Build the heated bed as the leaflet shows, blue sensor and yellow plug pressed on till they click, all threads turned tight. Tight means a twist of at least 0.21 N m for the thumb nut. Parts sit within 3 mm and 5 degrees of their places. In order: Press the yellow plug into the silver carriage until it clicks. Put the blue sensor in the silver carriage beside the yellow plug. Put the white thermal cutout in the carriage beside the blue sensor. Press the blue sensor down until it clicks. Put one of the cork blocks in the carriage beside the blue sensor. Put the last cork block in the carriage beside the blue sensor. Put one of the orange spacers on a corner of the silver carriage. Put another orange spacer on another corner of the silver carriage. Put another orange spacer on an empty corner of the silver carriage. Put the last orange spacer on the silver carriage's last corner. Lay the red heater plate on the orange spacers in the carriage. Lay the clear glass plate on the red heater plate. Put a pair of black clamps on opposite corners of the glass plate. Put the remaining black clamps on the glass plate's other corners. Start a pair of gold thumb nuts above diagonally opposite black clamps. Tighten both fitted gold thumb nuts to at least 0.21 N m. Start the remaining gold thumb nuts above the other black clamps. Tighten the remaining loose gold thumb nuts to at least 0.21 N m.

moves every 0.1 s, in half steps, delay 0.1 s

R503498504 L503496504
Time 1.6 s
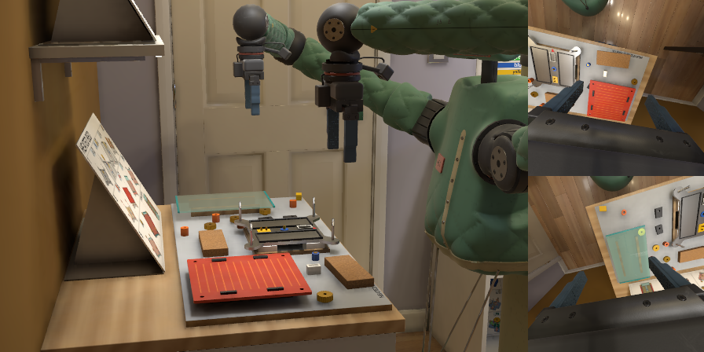C514 R490561685500600500514500401110e519527806 L531563553500600500514500401110e648510504

B495502500
B484508500
L507496499 B473514500
B469516500
B474512500
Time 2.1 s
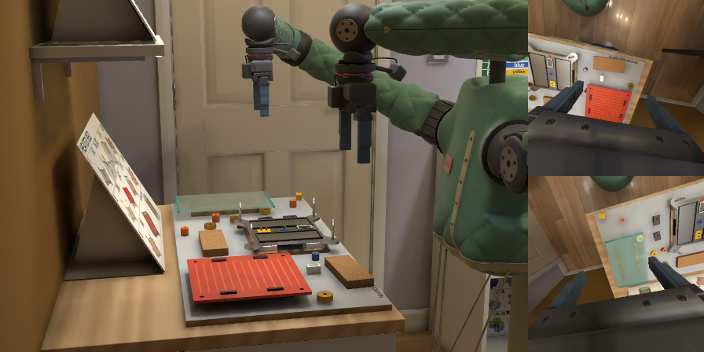C514 R500561682500600500514500401110e530526803 L542562550500600500514500401110e659511500

hold
R484508507
hold
hold
hold
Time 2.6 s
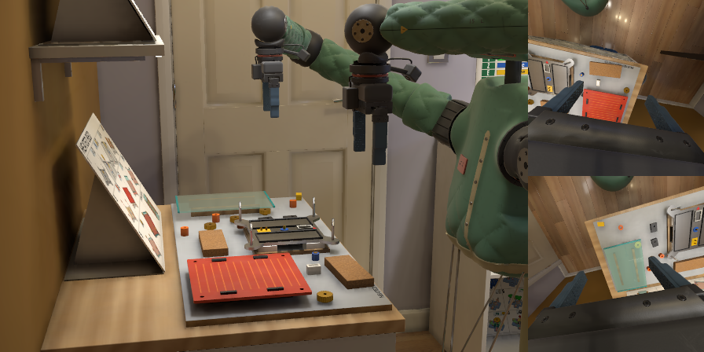C514 R501563681501600500514500401110e533527802 L543563549501600500514500401110e661510500

hold
hold
hold
hold
hold
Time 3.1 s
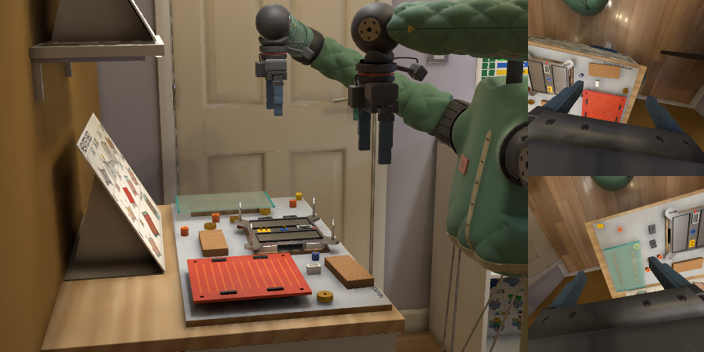C514 R503562681500600500514500401110e533527802 L545563549500600500514500401110e661510500

R505502503500500500460
R516526509500504500460
R524554518500508500460
R529576526500512500460e502534529
R530584528500512500469e502536529
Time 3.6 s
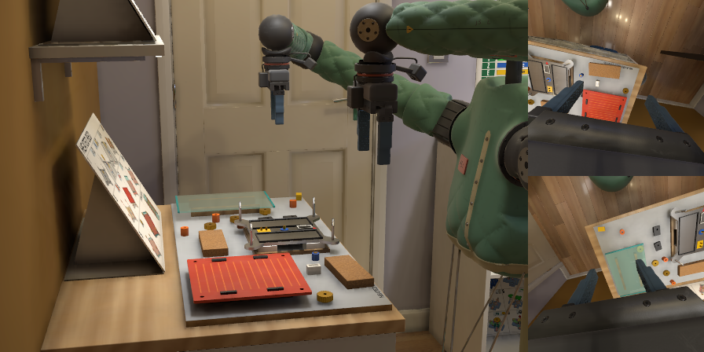C514 R507572683500600500509500400048e533531806 L545563549500600500514500401110e662510499

R532588529500514500500e502538529
R534588526500514500500e502540529
R534588526500512500500e503540527
R531586527500512500500e502542524
R531580527500512500500e502540524
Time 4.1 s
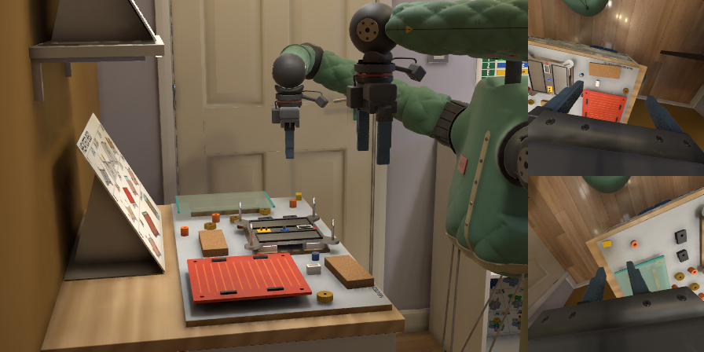C514 R514594690500600500498500400038e535539813 L545563549500600500514500401110e662511499

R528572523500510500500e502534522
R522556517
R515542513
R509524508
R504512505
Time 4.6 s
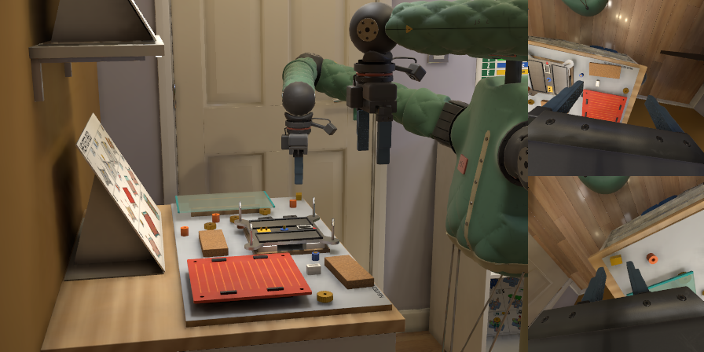C514 R520611694500600500493500400038e536547818 L545563549500600500514500401110e661511499

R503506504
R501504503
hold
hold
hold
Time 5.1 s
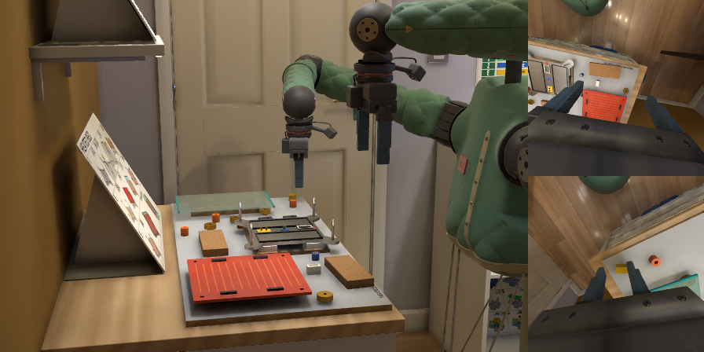C514 R520612694500600500493500400038e536548819 L545563549500600500514500401110e661510499

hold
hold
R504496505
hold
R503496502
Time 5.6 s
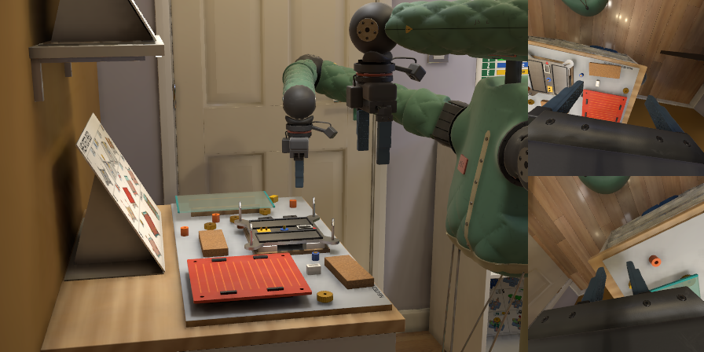C514 R520612695500600500493500400038e536548819 L545563549500600500514500401110e661510499

hold
hold
R475498495498490499505
R451496486498478499500
R437496481500472500500e475506472
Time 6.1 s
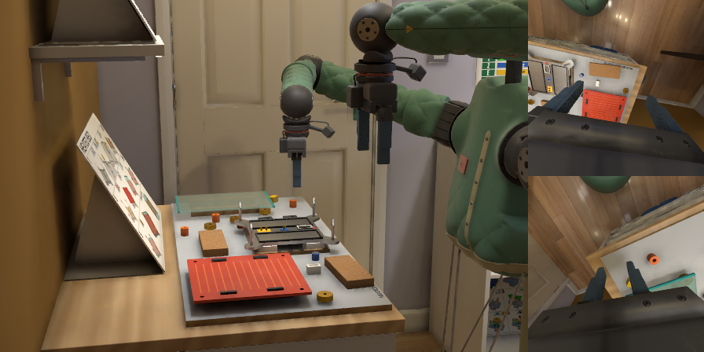C514 R515611693501600500500500400043e534549817 L545563549500600500514500401110e661510499

R439496482499476502500e477500468
R451498486499486502500
R464500491
R483500497
hold
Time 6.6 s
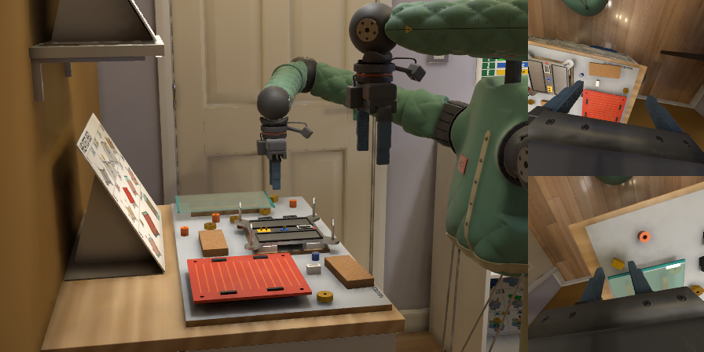C514 R503612689500600500512500401043e531549812 L545563549500600500514500401110e662510499

hold
hold
R502518501500508500500
R501538498500514500500
R503544499500516500500
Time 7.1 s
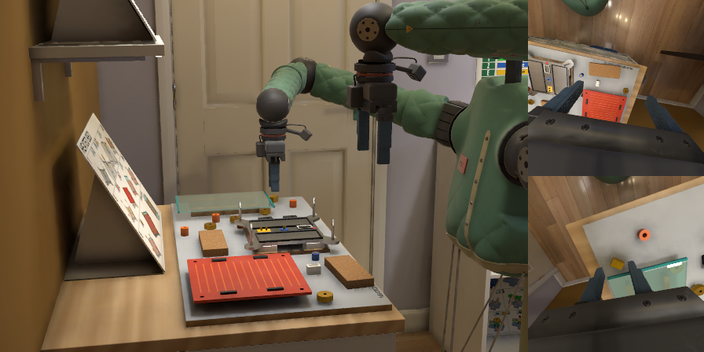C514 R503616689500600500507500400043e530551812 L545563549500600500514500401110e662510499

R502534501500514500500
R503516504
hold
hold
hold
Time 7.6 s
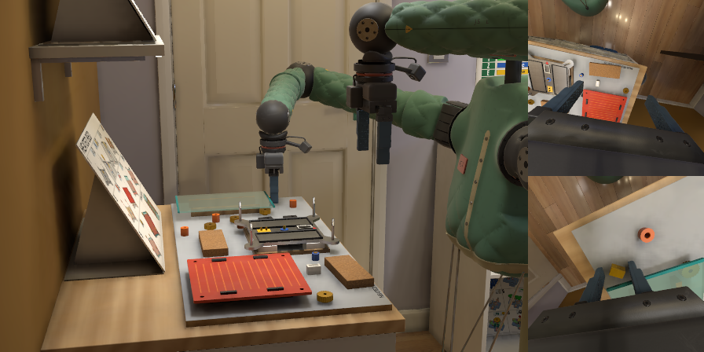C514 R503620689500600500501500400043e529553812 L545563549500600500514500401110e662510499

R502498501500500500460
R502498501500500500460e497496494
R501498503500500500460
R501496503499500502467
hold
R502498501
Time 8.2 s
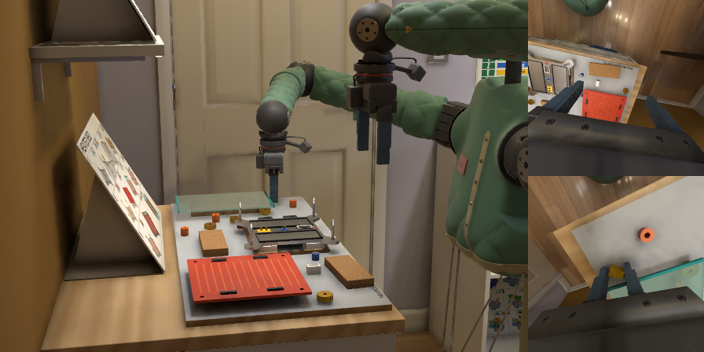C514 R503620689500600500501500400028e529552812 L545563549500600500514500401110e662511499

R502494501
R502478501
R502458497500502500500
R499448469500510500500
R496448438500520500500e467466436
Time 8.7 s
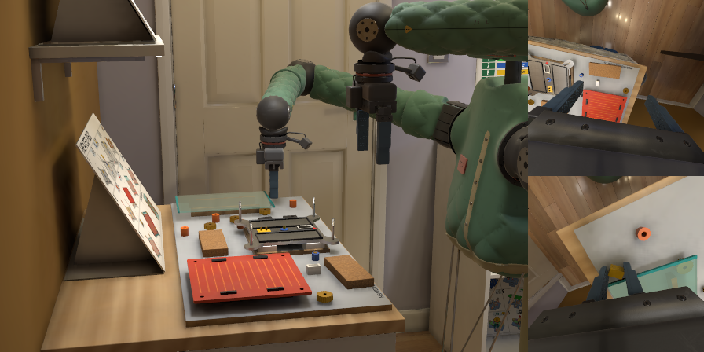C514 R503615688500600500499500400028e529550809 L545563549500600500514500401110e662511499

R494464409500530500500e454466407
R494482396500534500500e451474396
R493492390500534500500e450482389
R494492393499534502500e457484393
R494492393497536501500e462486389
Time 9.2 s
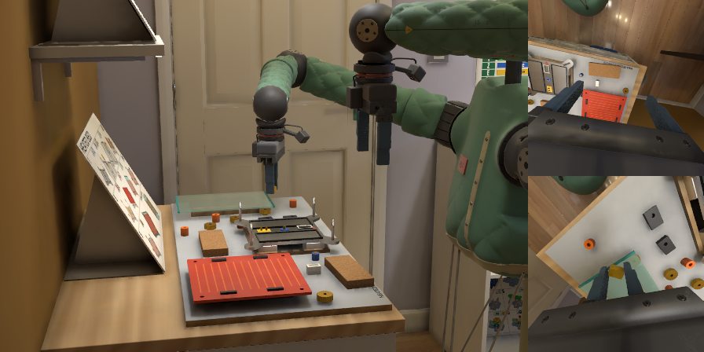C514 R501609662500600501472501404028e517541783 L544563548500600500514500401110e661510500

R494492393497536501500e467486387
R494492393499534502500
R493492390499534502500
R492492392499534502500
R492492392499534502500e485494384
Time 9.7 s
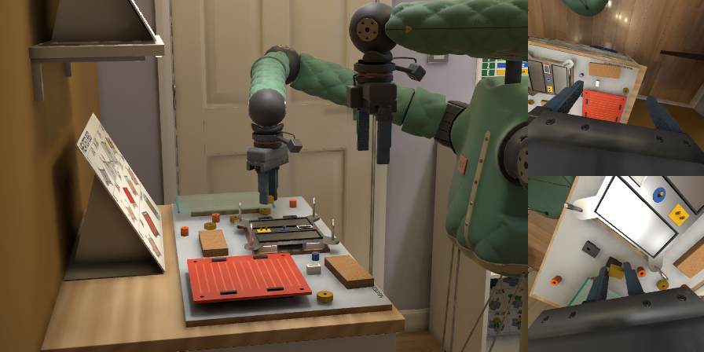C514 R498607633500600500443500418028e511537755 L545563548500600500514500401110e662510500

R494492396499534502500e491492385
R496494406499530502500e495498394
R496500429497518501500e496508417
R497506452
R498508478
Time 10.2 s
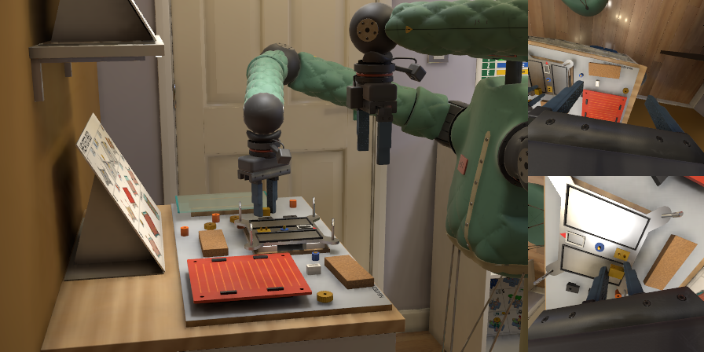C514 R497607608500600500425500434028e510536733 L545563548500600500514500401110e661510500

R500508496500500500500
R503506504
R503504504
hold
hold
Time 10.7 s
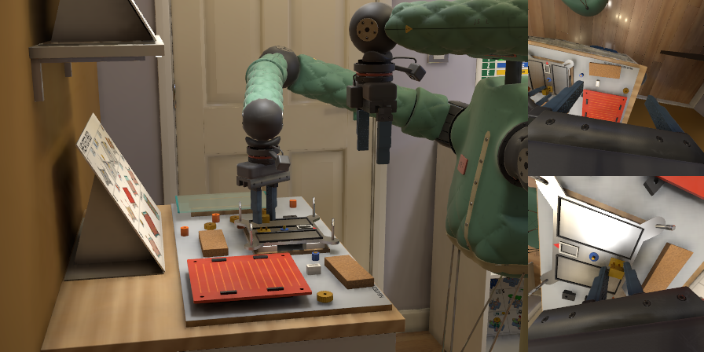C514 R496610606500600500425500434028e509537731 L545563549500600500514500401110e662510500

hold
R502502501
R503508499500498500500
R503514499
R502514501
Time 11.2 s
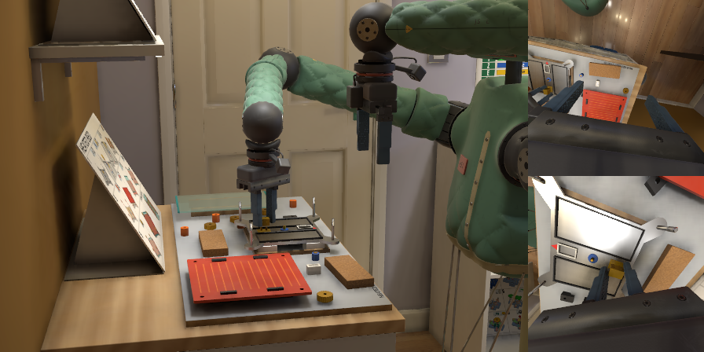C514 R496612606500600500425500433028e509538731 L545563549500600500514500401110e662510500

R502512501
R502512501
R501512503
R501514503
R501516503
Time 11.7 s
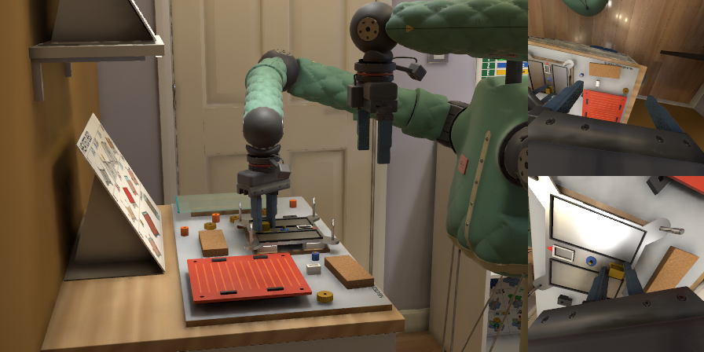C514 R497614606500600500425500433028e509539730 L545563549500600500514500401110e661510500

R501512503
R501506503
R501498503
hold
hold
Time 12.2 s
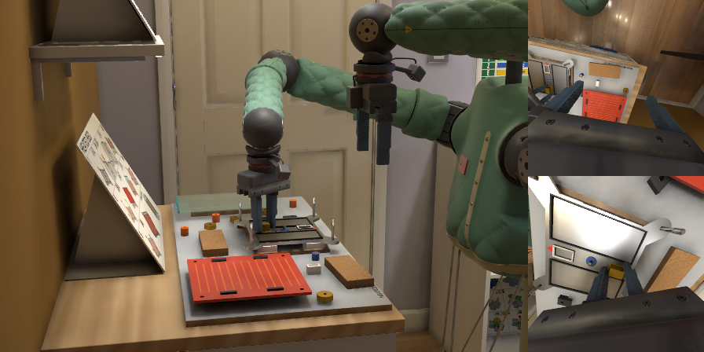C514 R497614606500600500425500433028e509539731 L545563548500600500514500401110e661510500

hold
hold
R501496503500500500511
hold
hold
hold
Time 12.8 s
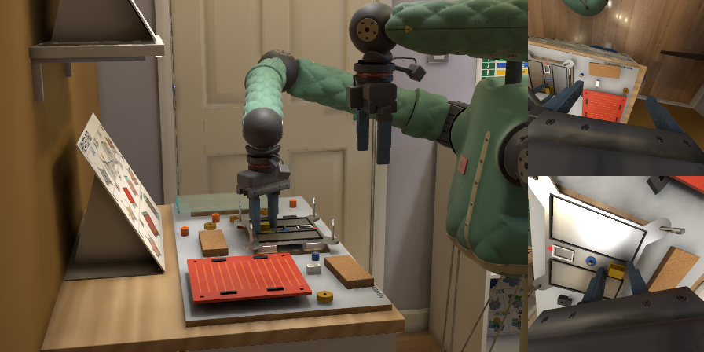C514 R496614606500600500425500433039e509539731 L545563549500600500514500401110e661510500

R503496502
hold
R502494501
R502476501
R505460498499494502500
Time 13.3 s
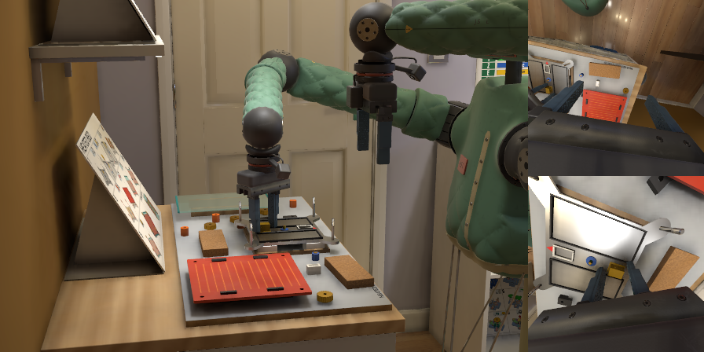C514 R496612606500600500425500433039e509538731 L545563549500600500514500401110e662510500

R522460481499470502500
R542474462500444500500e500506454
R555492448501430498500
R556502445500428500500
R556508445498428499500
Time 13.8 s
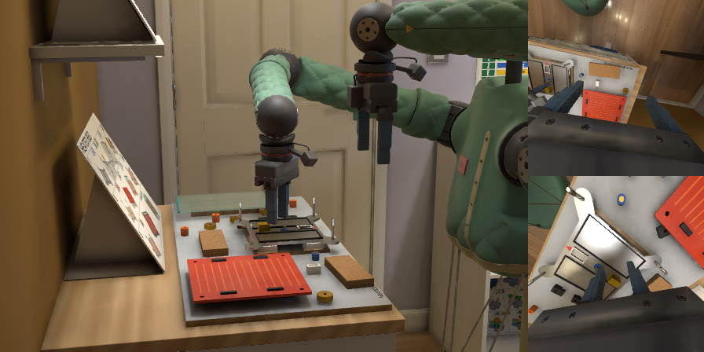C514 R507607595500600500464500407039e509539721 L545563548500600500514500401110e661510500

R556510446498428499500
R555512448500430500500e501530436
R554512450500436500500e505524434
R545512457500460500500
R534510469
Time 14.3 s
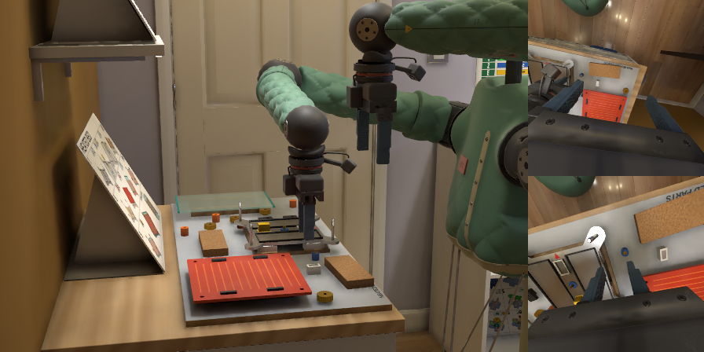C514 R519611583500600500519500402039e510544710 L545563549500600500514500401110e661510500

R518504485
hold
hold
hold
R502496501500500500490
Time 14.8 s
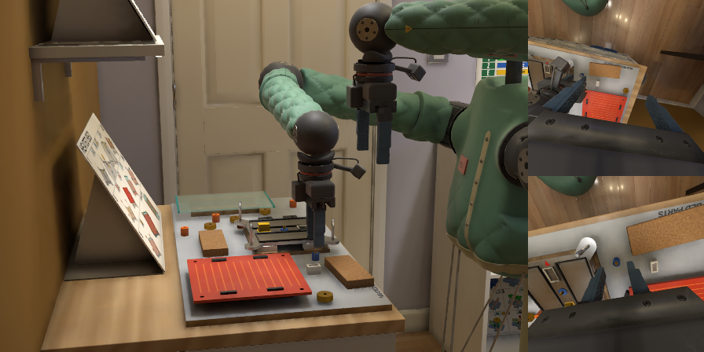C514 R522612579500600500520500402039e510545705 L545563549500600500514500401110e661510500

hold
R502498501
hold
hold
R503498504
R503502504
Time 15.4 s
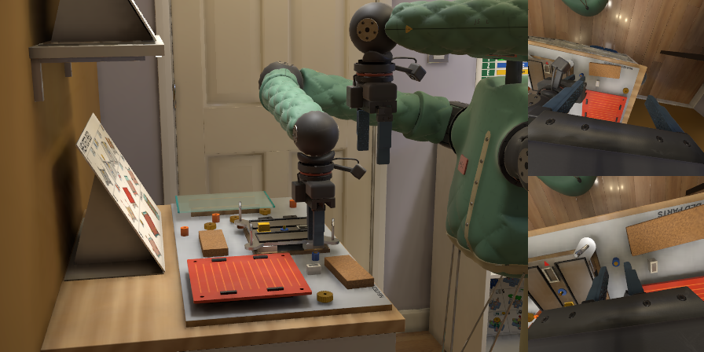C514 R522612579500600500520500402029e510545705 L545563549500600500514500401110e661510500

R503518502
R503532502
R501536503
R501530503
R503516504
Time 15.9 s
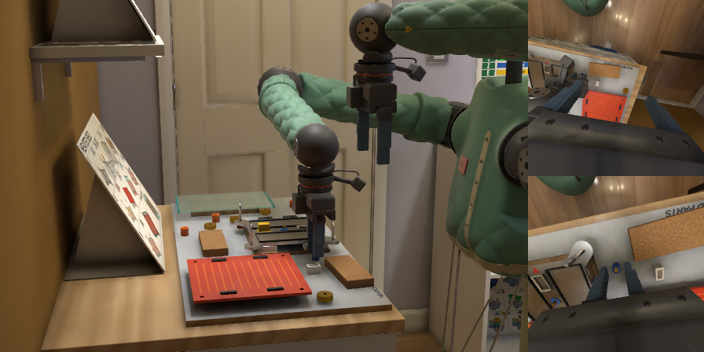C514 R522620579500600500520500402029e509549704 L545563549500600500514500401110e661510500

hold
hold
R502496501
R502498501499500502471 L501496503500500500460
L501496503500500500460
L503498504500500500460
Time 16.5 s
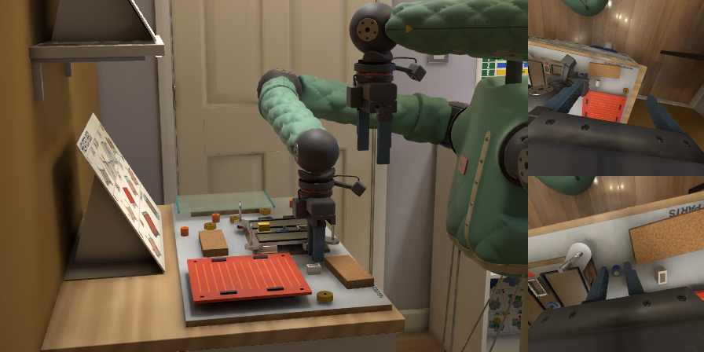C514 R522621579500600500520500402019e509549704 L545563549500600500514500401100e661509500

L503498502500500500460
L502496501500500500460
L501496503500500500478
L503496504
hold
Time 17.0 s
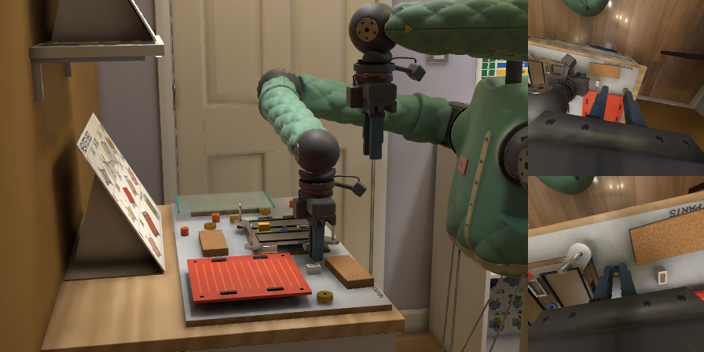C514 R522621579499600500520500402014e509549704 L545563549500600500514500401028e661510500

R501492503
R502478501
R499462506 L500502504
R488448530 L487526511
R474444559 L472552517499498502500
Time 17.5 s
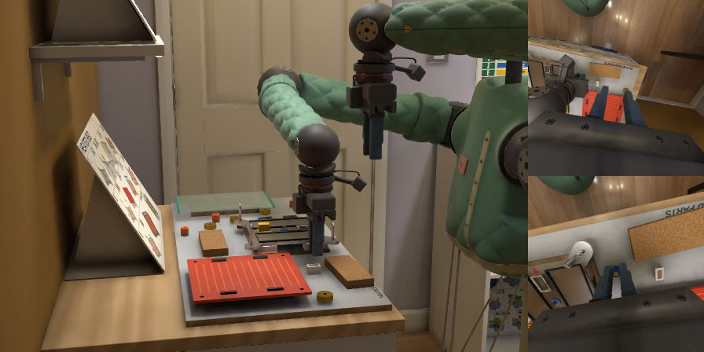C514 R522616580499600500521500402014e510546707 L544564549500600500514500401028e660509500

R462456580e491486569 L459572523
R458474587e490496575 L458578525500498500500
R458484587e491502577 L457584524500496500500
R463490578e493506565 L458582522
R473496560e495510550 L458582522499498502500
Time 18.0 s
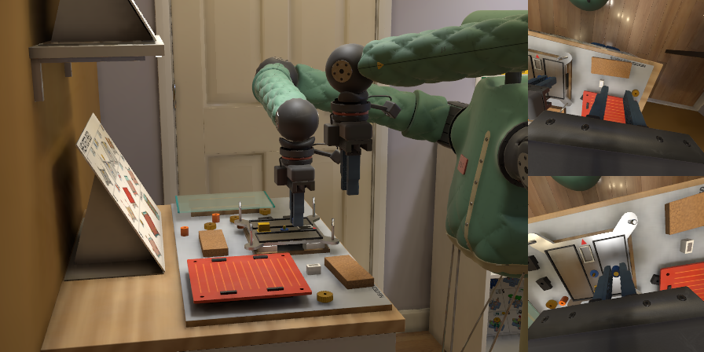C514 R511608601499600499521499402014e507543729 L533584554501600500517500401028e645507502

R480502544e495514534 L458582525501496503500
R491506525e495516513 L459578523
R498504508e497512498 L463568521500498500500
R501502503e498510492 L471556516
R502502501e498510492 L481538513
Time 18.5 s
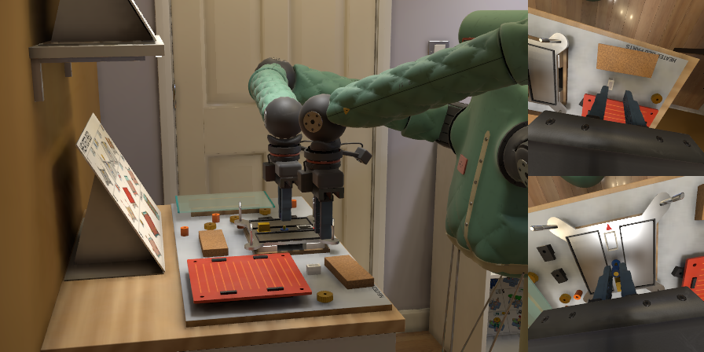C514 R507609608499600500521500402014e507544734 L522605559501600500519500402028e627506506

Re497510494 L491522508
R503500502 L498510503
R503500504 L501504503
L503502502
hold
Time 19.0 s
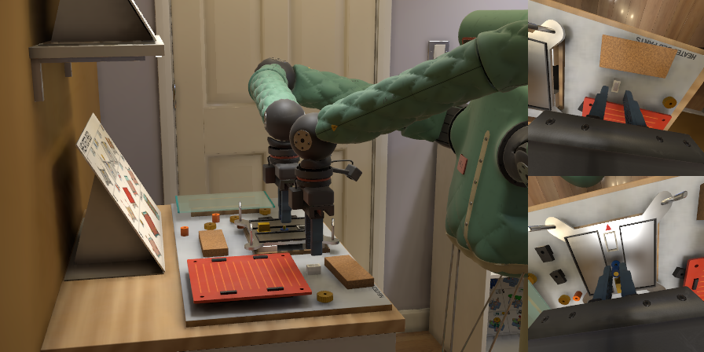C514 R508610608499600500520500402014e507545734 L520611561500600500519500402028e623506506

L502498501
hold
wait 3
L503494504
L504492505
hold
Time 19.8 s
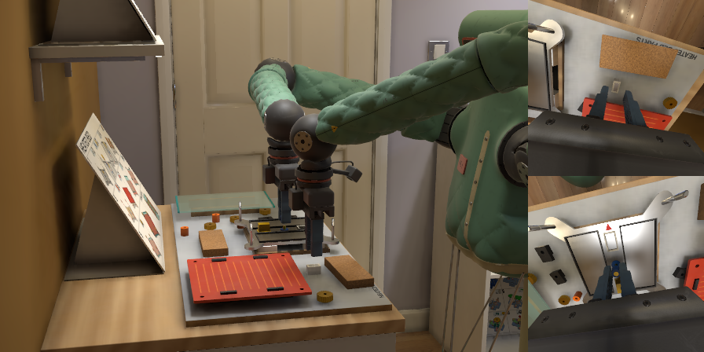C514 R507610608499600500520500402014e507545734 L520611561500600500519500402028e624506506

L503496502
hold
hold
R503504502 L502516501
R503508502 L502536501
R503510502498498499500 L501542503
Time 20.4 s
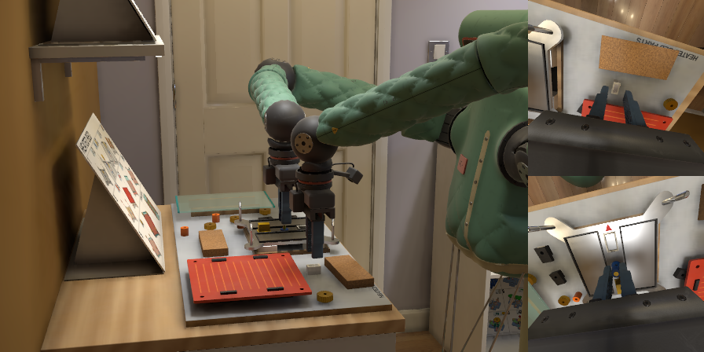C514 R508611608499600500520500402014e507545734 L520615561500600500519500402028e622507506

R501508503 L501532503
R501508503500500500500 L503516502
R503506502
hold
hold
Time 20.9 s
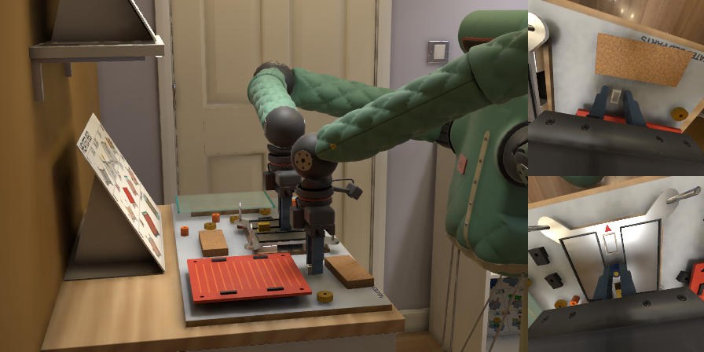C514 R508614608500600500521500402014e506547734 L520620561500600500519500402028e620508506

L501496503
hold
R503498504500500500511 L501496503499498502472
hold
L503496502500500500500
R502496501
hold
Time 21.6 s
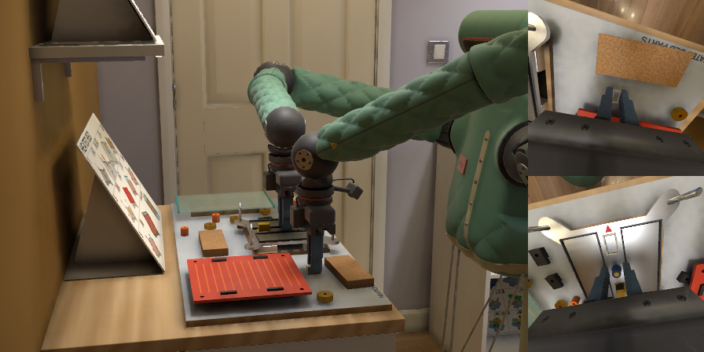C514 R508614608500600500521500402025e506547734 L521620561500600500520500402013e620508506

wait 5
R501494503 L501494503
R501482503 L501480503
R502470501 L506462501
R506472490 L529450505500504500500
R507484479 L553446507500506500500
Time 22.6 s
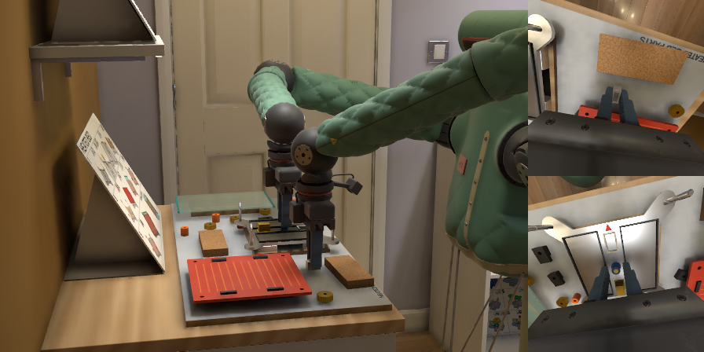C514 R508610608500600500521500402025e507545733 L521615561500600500519500402013e625507505

R506496481 L559460506500504500500
R503504486 L550474505500502500500
R500510496 L528488507
R499514502
R500514504
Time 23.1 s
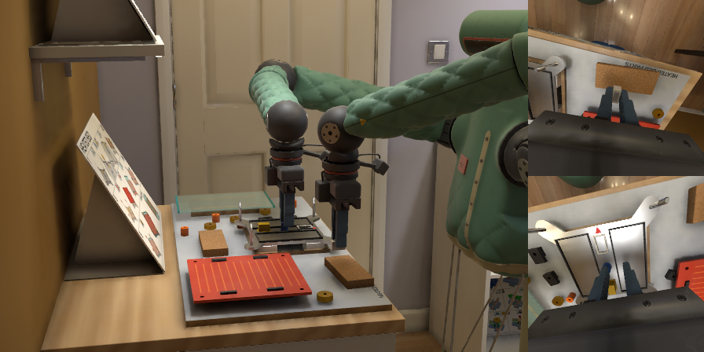C514 R509610604500600500521500402025e507546730 L532608562499600500516500401013e635508502

R501520503
R501520503
R501516503e498512492
R501504503e499506493
R501494503e499504497
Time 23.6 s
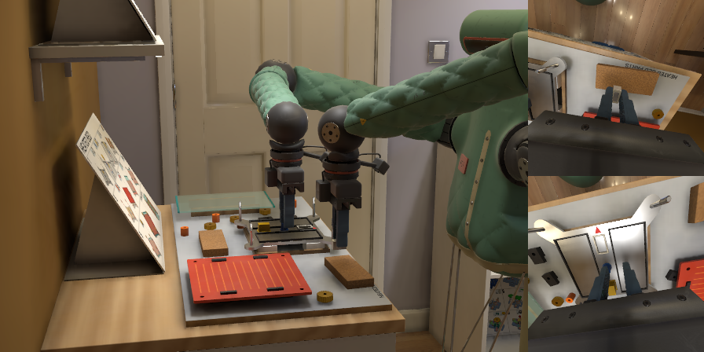C514 R509611604499600500521501402025e507545729 L532608562500600500516500401013e635508502

R501490503
R503492504498500499500
L505494503
hold
hold
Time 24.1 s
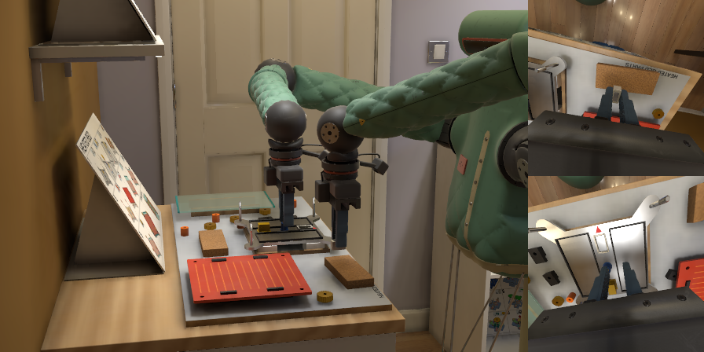C514 R508610604500600500521500402025e507545730 L532608562500600500516500401013e635508502

hold
R501484503500500500540
R496472503500504500540
R477476503499530502540
R459490504499558502531
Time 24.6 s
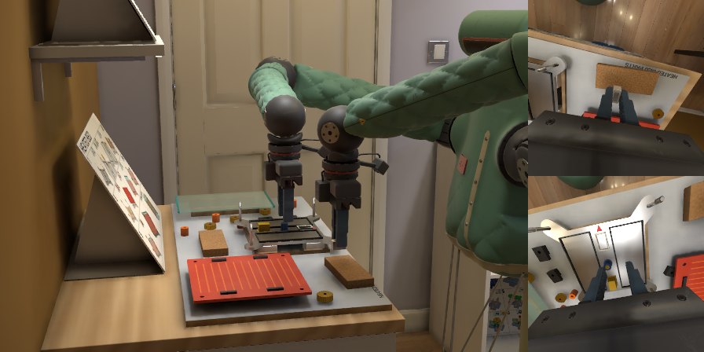C514 R506606604500600500512500401057e507543731 L532608562500600500516500401013e635508502

R447498505500570500500e503492490
R444498505500574500500 L499496506
R447496505500572500500 L493484533
R449498505500572500500 L486470561
R445498508499574502500 L481462583
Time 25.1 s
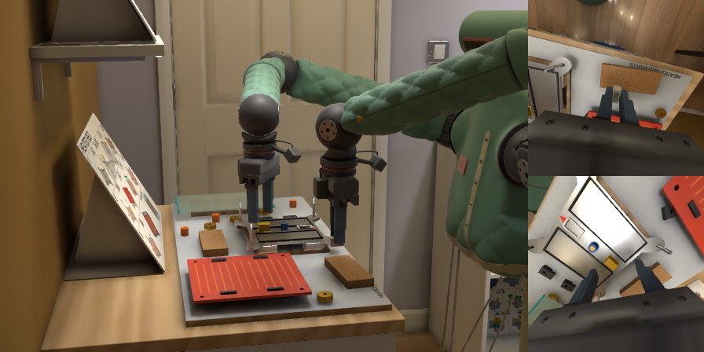C514 R492607605501600500448500415066e509540730 L531605568500600500516500401013e631504506

R448498507499570502500 L478462591
R447500505499572502500e501498478 L477462597e429464549
R446504502500572500500e503498474 L476470595e425492531
R448508503502572501500e500504475 L477494593502502501500e412522514
R450512504502568501500e498512476 L477520590e397548504
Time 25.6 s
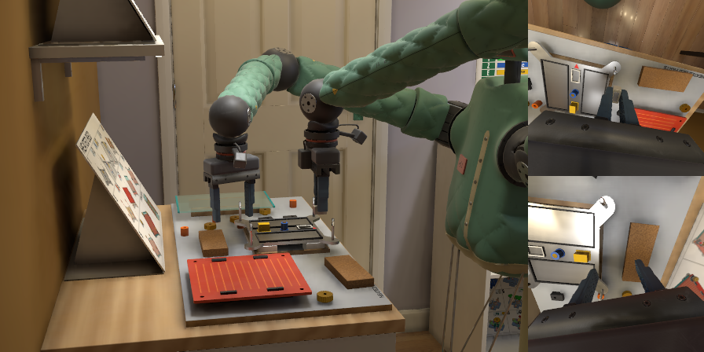C514 R477608606500600500406500465066e509537727 L524598592500600499516499401013e614497517

R451514505499542502500e496518479 L479532587e397550508
R458514506499516502500 L480536580e403548514
R476506505 L485532563e421546510
L492528539e443536507
L499518518e466524504
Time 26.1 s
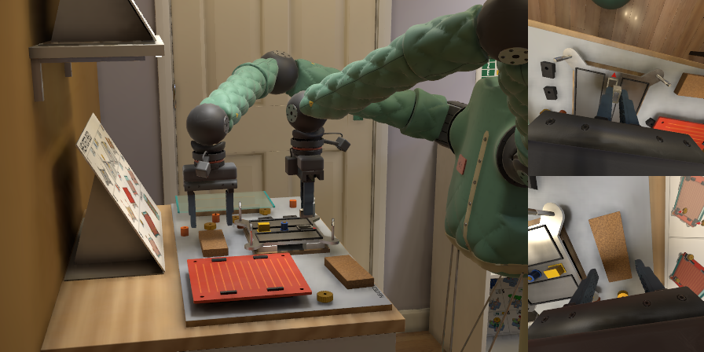C514 R468611606500600500401500484066e509539725 L519608610500600500515500401013e595506519

L502510505
L502506501
L501504503
L501502503
hold
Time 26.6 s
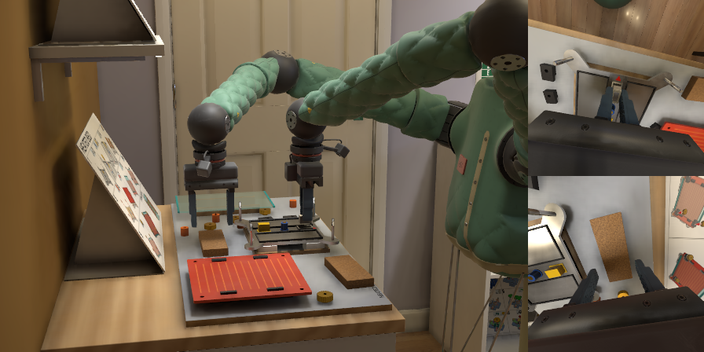C514 R468611606500600500401500483066e509539726 L519610610500600500515500401013e593507519

hold
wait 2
R502518501 L501502503
R502538501 L499506502500498500500
R501542503 L500508500
R503530504 L502506501
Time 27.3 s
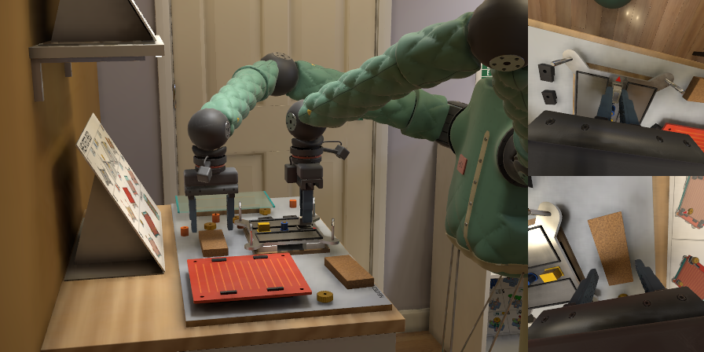C514 R468616606500600500401500483066e508542725 L519611610500600500516500401013e593507520

R503514502 L503506504
L503506504
hold
L502500501
hold
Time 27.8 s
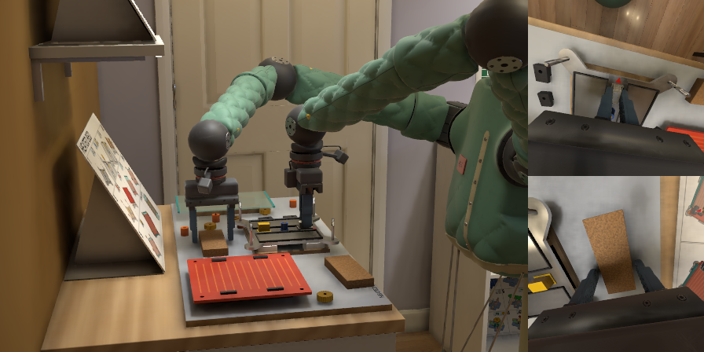C514 R468620606500600500401500483066e508543725 L519613610499600500516500401013e592508520

hold
L502498501
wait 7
R501498503500500500460 L502498501500500500540
R502498501500500500460 L503498502500500500540
R503498502500500500460 L503498504498500499540
R503496502500500500490 L503498504498500499526
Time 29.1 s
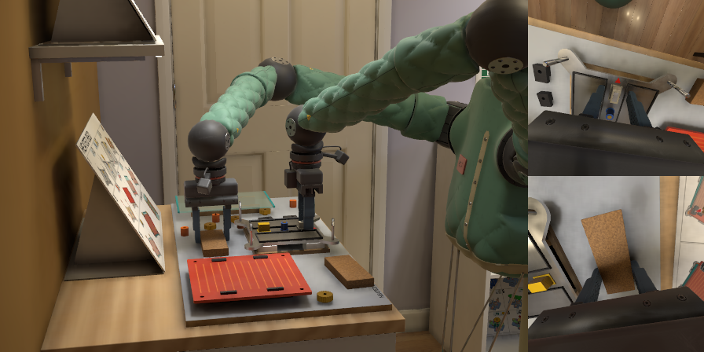C514 R468620606500600500401500483051e508543725 L519613610500600500516500401053e592508520

R503496504500500500490
R502496501500500500490
R502496501
hold
L501496503
hold
